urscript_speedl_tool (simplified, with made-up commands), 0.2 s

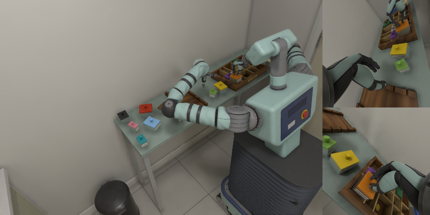R 381 871 1193, 0 100 -2, -61 2 79, 7, tips 12 30 104, 20 49 105, 5 50 105. L 154 836 1082, 0 100 0, -18 0 -98, 36, tips 13 -15 105, 20 -63 105, 6 -63 105. Base. Camera 978, -9 68 73, 99 13 0

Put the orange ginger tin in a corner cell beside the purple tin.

right: speedl(in_tool([0.001, -0.002, 0.003, 0.00, 0.00, 0.00]), a=5)
right: rq_move(255)
right: set_thumb([0.002, 0.008, -0.002])
right: set_index([0.000, 0.000, 0.000])
right: set_middle([0.001, -0.007, 0.000])
left: speedl(in_tool([0.000, 0.000, 0.000, 0.00, 0.00, 0.00]), a=5)
left: rq_move(143)
left: set_thumb([0.000, 0.000, 0.000])
left: set_index([0.000, 0.000, 0.000])
left: set_middle([0.000, 0.000, 0.000])
set_base([0.000, 0.000, 0.00])
